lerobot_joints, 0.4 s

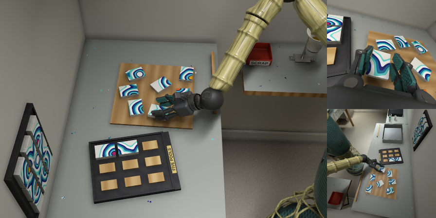R joints 116 24 50 116 30 56 113, 814 10 66, 82 16 -54, 19 -98 0, 54. Torso joints 547. Base. Camera 375 908 1384, 26 -55 -80, -90 -44 1
{"j1.pos": 115.6, "j2.pos": 24.3, "j3.pos": 49.7, "j4.pos": 115.9, "j5.pos": 30.2, "j6.pos": 56.0, "j7.pos": 112.8, "grip.pos": 48, "t1.pos": 546.8, "forward.pos": 0.0, "left.pos": 0.0, "turn_left.pos": 0.0}

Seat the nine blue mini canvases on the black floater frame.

{"j1.pos": 116.7, "j2.pos": 20.1, "j3.pos": 51.1, "j4.pos": 112.5, "j5.pos": 33.5, "j6.pos": 52.2, "j7.pos": 109.8, "grip.pos": 41, "t1.pos": 545.9, "forward.pos": 0.2, "left.pos": 0.0, "turn_left.pos": 0.0}
